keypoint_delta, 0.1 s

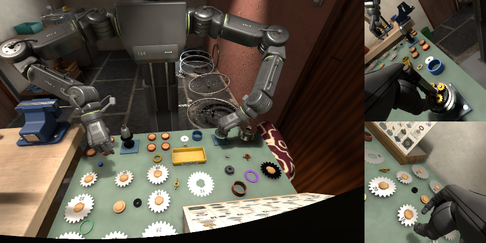R -256 472 387, 12 99 4, 37 -1 -93, 10, tips 13 23 105, 13 55 105, 5 37 62, -9 34 55, -18 33 50. L 182 529 532, -1 99 12, 99 0 12, 2, tips 12 -29 105, 13 -50 105, 5 -37 53, -8 -35 48, -18 -35 43. Base. Camera 1404, 0 66 75, 100 0 0

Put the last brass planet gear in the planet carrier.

R500500500498500504502500496t500500500i500500500m500500499r500500499l501500499 L500500500505500500496500499t500500500i500499500m500500501r500500500l500500500 B500500500
